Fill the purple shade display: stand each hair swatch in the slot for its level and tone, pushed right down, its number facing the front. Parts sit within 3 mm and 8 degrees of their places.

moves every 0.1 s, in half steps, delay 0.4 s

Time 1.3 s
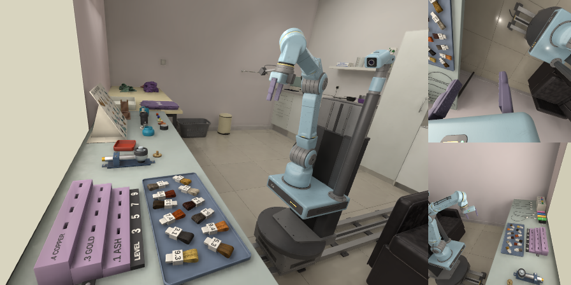C520 R563527454490599499557507582072e623508508

hold
R500496500
R500488500e500488500
R500476500e500474500
R500466500e502462500
R500456500e500460500
R500446500e495458497
R500450500e495460497
R500456500e498460498
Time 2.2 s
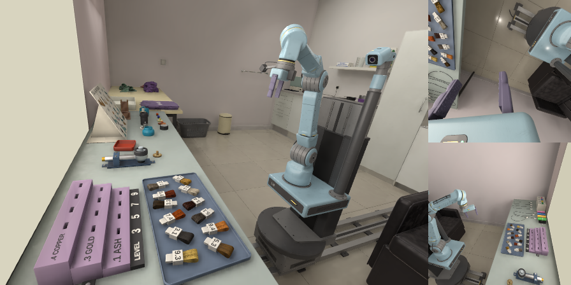C520 R563523454490599499557507582072e623505507

R500462500e502460500
R500462500e502460500
R500460500e500460500
R500462500e500460502
R500462500e500460500
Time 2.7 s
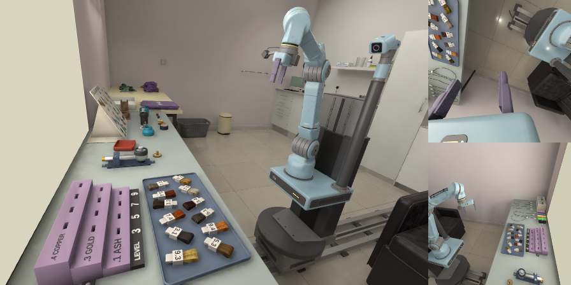C520 R563510454490599499557507582072e622494507

R500458500e500460500
R500460500e500460500
R500462500e500460500
R500462500e500460500
R500460500e500460500
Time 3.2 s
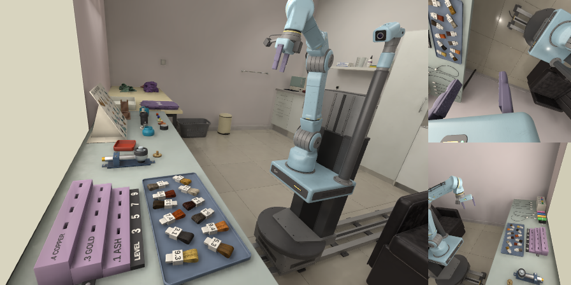C520 R563499454490599499557507582072e622483507

R500462500e500460500
R500462500e502460500
R500470500e503460503
R500480500e505466505
hold
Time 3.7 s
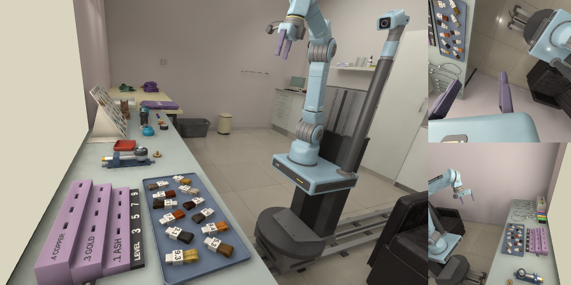C520 R563488454490599499557507582072e622472507

hold
hold
hold
hold
B503500503
